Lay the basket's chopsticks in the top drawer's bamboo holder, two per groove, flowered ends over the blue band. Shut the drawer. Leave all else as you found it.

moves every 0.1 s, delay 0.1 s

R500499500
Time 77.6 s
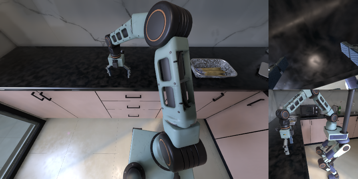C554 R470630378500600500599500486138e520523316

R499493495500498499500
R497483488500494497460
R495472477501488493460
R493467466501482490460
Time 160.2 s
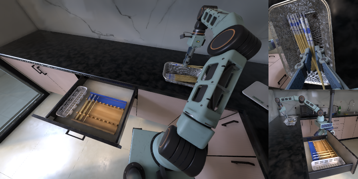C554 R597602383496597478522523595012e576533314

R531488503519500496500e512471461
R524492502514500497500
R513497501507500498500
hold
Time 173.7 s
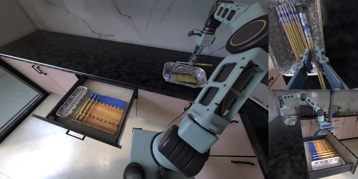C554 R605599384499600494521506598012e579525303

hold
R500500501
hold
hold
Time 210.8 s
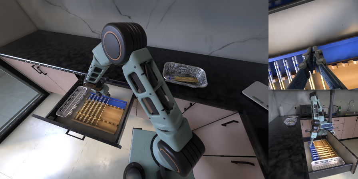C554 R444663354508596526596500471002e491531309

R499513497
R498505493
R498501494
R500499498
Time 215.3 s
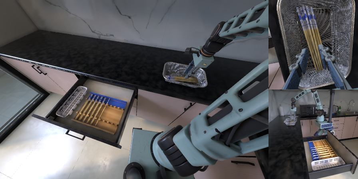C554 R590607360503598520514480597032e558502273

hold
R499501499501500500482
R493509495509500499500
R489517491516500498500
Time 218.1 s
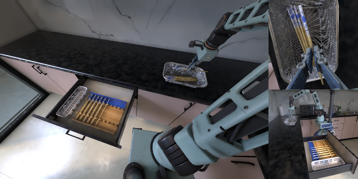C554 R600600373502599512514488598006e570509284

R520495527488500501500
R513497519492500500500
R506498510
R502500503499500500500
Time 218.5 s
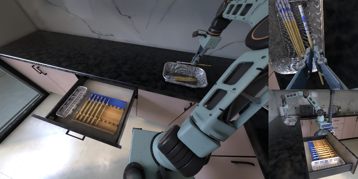C554 R606598382500600499514501599006e577521300

hold
hold
R486501497500504500500
R469501493500509500500
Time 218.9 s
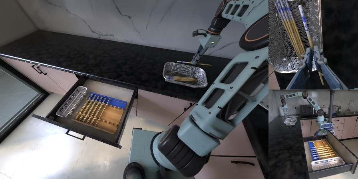C554 R606598382500600499515501599006e576521299

R452500490500515499500
R441500488500519500500
R435500486499520500500
R434500485499521500500
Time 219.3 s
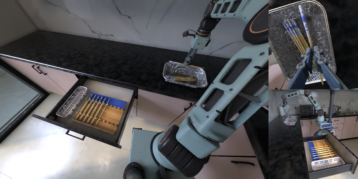C554 R584598377501600499537500593006e564511293

R434502485499521501500
R435503484500521501500
R437504483500521501500
R437505480499520500500
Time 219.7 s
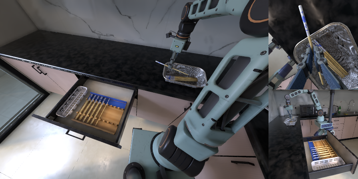C554 R556600371501600499564500577006e551504287

R437507478499520500500
R439508477499520501500
R439510475499521501500
R441511474499520500500
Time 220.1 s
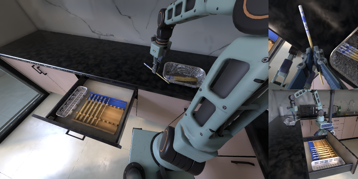C554 R529603362501600498584500554006e541501282

R441513472499520500500
R442514470500519501500
R444515469500519501500
R445515469499519500500
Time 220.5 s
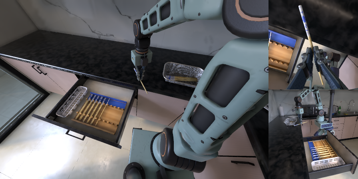C554 R503609349501600498596500527006e535500279

R445516469499519500500
R444517469499519501500e488504510
R445519470500518501500e486506515
R445522472500517500500
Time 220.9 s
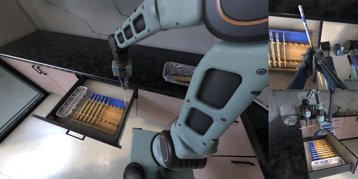C554 R478616336500600498600500499006e529502283

R444527474500516500500
R447532478500515501500
R450539484500512501500
R455544490500508501500
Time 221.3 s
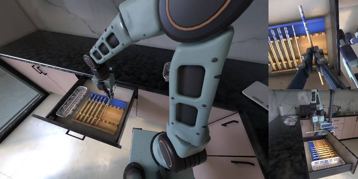C554 R455629325500600498597499477006e515509294

R459551497500504501500
R465553502
R474549503
R483540503
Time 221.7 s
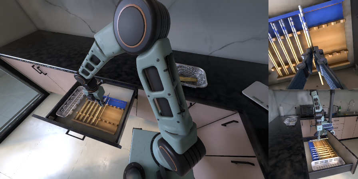C554 R438651324500600497596499472006e498524305

R491533502
R497529502
R500522501
R500515501500500500512
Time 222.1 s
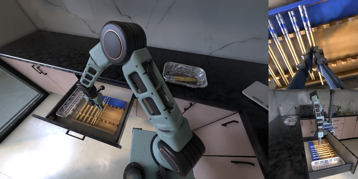C554 R434666324499600497596500472006e491531309

R500507500500500500500
hold
hold
hold
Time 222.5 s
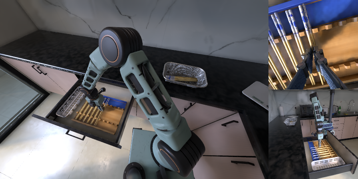C554 R434668324499600497596500472006e490532309

hold
hold
hold
hold
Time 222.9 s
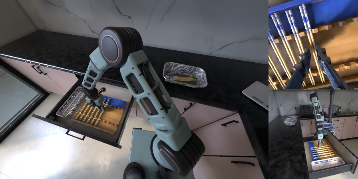C554 R434668324499600497596500472018e490532309

hold
R501486501e509493500
R504470502500499500540
R515457505500495500540
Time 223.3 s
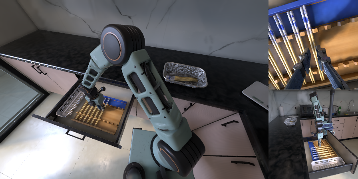C554 R435661325499600498596500473018e494529308

R527452507500490500540
R534448510500488500534
R537446511499487500500
R539448513499486500500
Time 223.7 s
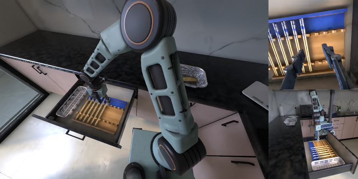C554 R448639329499600498599501489060e511514302

R542452515500485500500
R545457519500484499500
R549462523499482499500
R552470527499481500500
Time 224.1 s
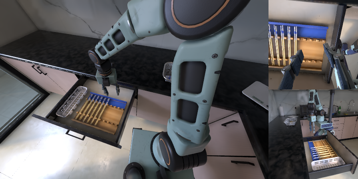C554 R468620337500600498599501513060e527505291

R554476529500480500500
R555481532500479499500
R555485533500479499500e522499498
R557487531500479500500
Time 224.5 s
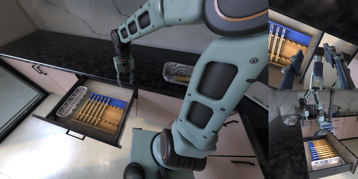C554 R492611350500600498591501542060e537503286

R559488527501478500500
R560488523501477500500
R561488520501476500500
R563487517501476500500
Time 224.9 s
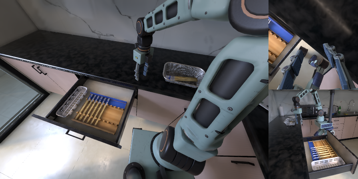C554 R518606360499600499571501570060e545503284

R563487512500476499500
R564487509501476499500
R564489507501476500500
R564492506500477500500
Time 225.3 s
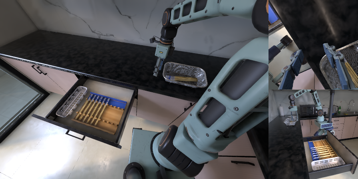C554 R546600364500600499542501591060e552503281

R562497506500480499500e525507502
R557504505500484499500e525508503
R552508504501488499500
R548513504501492500500
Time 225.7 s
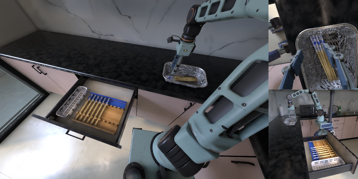C554 R571601366500600499518501598060e563506283

R545516504500494500500
R537515503500496499500
R527511503500497499500
R513505501
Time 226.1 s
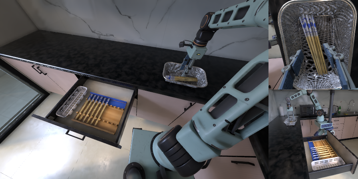C554 R588607367500600499511501599060e571511286

R504502500
hold
R500500500
R499502500500500500489
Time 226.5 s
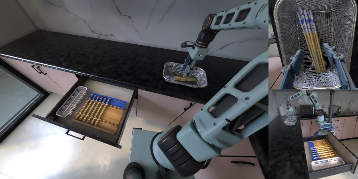C554 R589607367500600499511501599060e572511286

R494512501
R490521501
R491524501
R494521501
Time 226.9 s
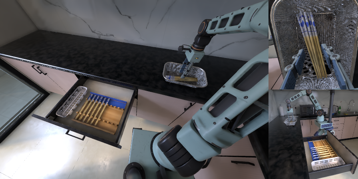C554 R586615367500600498511502599049e572512288

R497518501
R499516500
R500513500
R500510499
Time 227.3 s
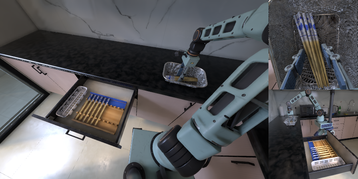C554 R585622368500600499511501599049e574514290

R500506500
R500502500500500500489
R500499500
R500498500
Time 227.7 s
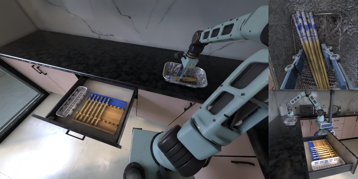C554 R585623367500600499511501599040e574514291

hold
hold
hold
hold
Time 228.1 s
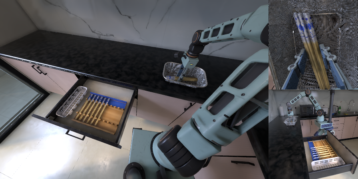C554 R585623368500600499511501599038e574514291

R500500500500500500503
R500499500
R500498500500500500461
hold
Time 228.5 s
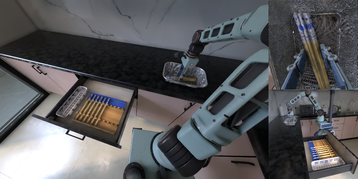C554 R585622367500600499511501599040e574514290

hold
hold
hold
hold
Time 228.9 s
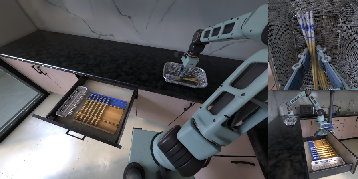C554 R585622368500600499511501599019e574514290

hold
R500503500500500500500
hold
hold
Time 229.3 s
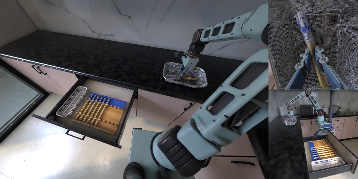C554 R585622368500600499511501599012e574514290

hold
hold
hold
R500503499500500500500
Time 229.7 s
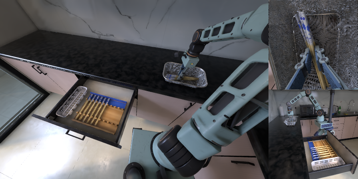C554 R585622368500600499511501599011e574514290

hold
hold
hold
hold
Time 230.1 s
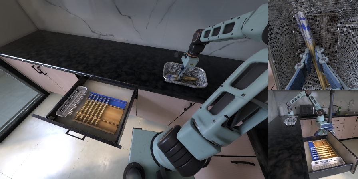C554 R585622368501600499511501599011e574514290

hold
hold
hold
hold
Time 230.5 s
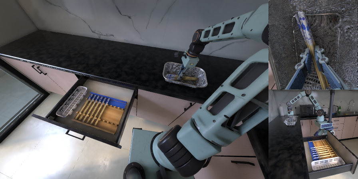C554 R585622368501600499511501599011e574514290

hold
hold
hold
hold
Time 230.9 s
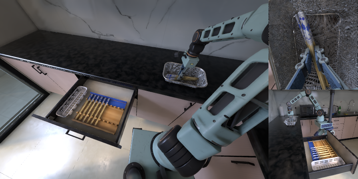C554 R585622368500600499511501599010e574514290

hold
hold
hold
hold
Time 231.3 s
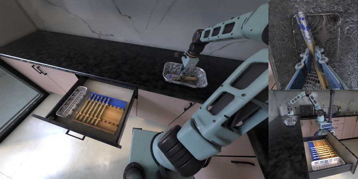C554 R585622368501600499511501599010e574514290

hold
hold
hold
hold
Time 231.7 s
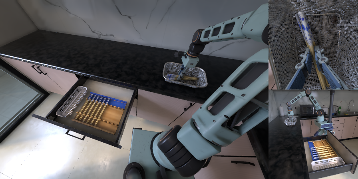C554 R585622368500600499511501599006e574514290

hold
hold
R500500500
R500489500
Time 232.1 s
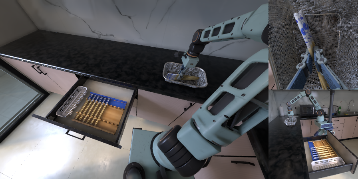C554 R585622367500600499511501599006e574514290

R501475501
R503465502
R507464505
R517468513
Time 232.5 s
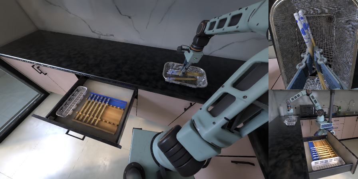C554 R586609369501600499511501599006e571511287

R528474520
R536482526
R538487527
R532492523
